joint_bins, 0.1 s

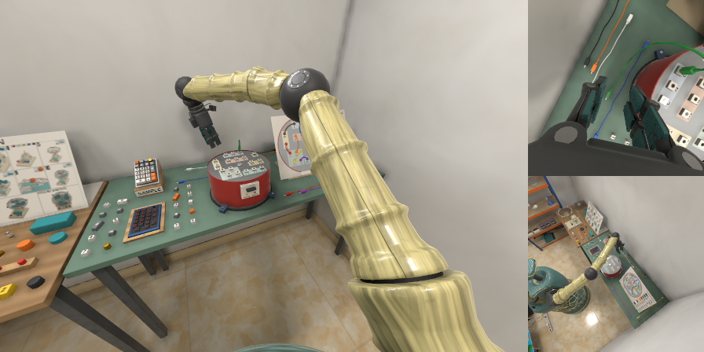R joints 120 7 55 57 117 90 -69, 942 -38 171, 8 -25 -96, -95 -30 0, 40. Torso joints 387. Base. Head -18 34. Camera 135 -27 494, 79 -26 -56, -31 -95 0

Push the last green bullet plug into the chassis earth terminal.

123 134 131 133 134 119 143 91 128 128 128 128 128 128
